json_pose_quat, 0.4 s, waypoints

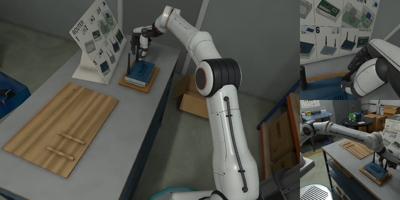R 285 -781 92, 14 7 -99, 50 -86 1, 22, tips 22 36 177, 21 97 179, 9 61 105, -14 57 93, -31 56 85. Camera 360 102 726, -14 -66 -74, -99 8 11
{"arm": {"position": [0.285, -0.781, 0.092], "rotation": [0.017, -0.963, -0.260, -0.076], "gripper": 0.022, "thumb": [0.022, 0.036, 0.177], "index": [0.021, 0.097, 0.179], "middle": [0.009, 0.061, 0.105], "ring": [-0.014, 0.057, 0.093], "little": [-0.031, 0.056, 0.085]}}

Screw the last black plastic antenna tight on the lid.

{"arm": {"gripper": 0.008, "thumb": [0.022, 0.046, 0.177], "index": [0.023, 0.085, 0.179], "middle": [0.009, 0.062, 0.105], "ring": [-0.014, 0.058, 0.093], "little": [-0.030, 0.056, 0.084]}}
